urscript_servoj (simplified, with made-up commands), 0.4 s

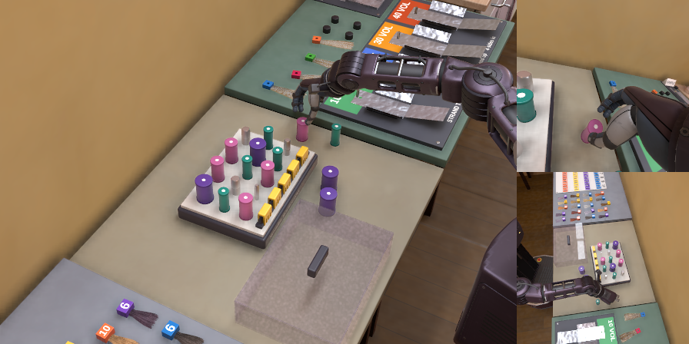R joints 96 35 -107 61 78 -46 60, 697 -216 72, 9 24 -97, 94 -34 0, 36, tips 13 15 105, 20 64 105, 5 63 105, -8 34 55, -18 33 50. Torso joints 550. Base. Camera -85 672 1049, 52 -49 -70, -69 -72 -1
servoj([1.6710, 0.6080, -1.8686, 1.0618, 1.3695, -0.8028, 1.0443])
rq_move(142)
set_thumb([0.013, 0.015, 0.105])
set_index([0.020, 0.064, 0.105])
set_middle([0.005, 0.063, 0.105])
set_ring([-0.008, 0.034, 0.055])
set_little([-0.018, 0.033, 0.050])
set_torso([0.550])
set_base([0.000, 0.000, 0.0000])

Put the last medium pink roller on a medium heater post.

servoj([1.6218, 0.6059, -1.8662, 1.0502, 1.3411, -0.7570, 1.0621])
rq_move(172)
set_thumb([0.013, 0.020, 0.105])
set_index([0.020, 0.059, 0.105])
set_middle([0.005, 0.059, 0.105])
set_little([-0.017, 0.033, 0.049])
set_base([0.000, 0.000, -0.0004])
